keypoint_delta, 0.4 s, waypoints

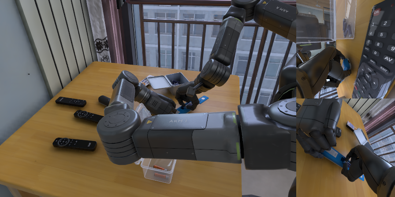R 124 557 715, 5 100 5, -68 0 73, 0, tips 18 36 106, 19 57 108, 7 44 68, -10 40 61, -21 39 55. L 58 560 659, 49 76 43, -66 0 75, 20, tips 14 -23 124, 14 -71 125, 7 -45 62, -10 -43 56, -22 -42 51. Base. Camera 573, -3 58 82, 100 5 0

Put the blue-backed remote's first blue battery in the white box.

R500490500503500496496500502t501511494i502489495m500501496r500501497l500501498 L500504499508501489489501510t509459482i508539483m500500500r499500501l500500500 B500500500
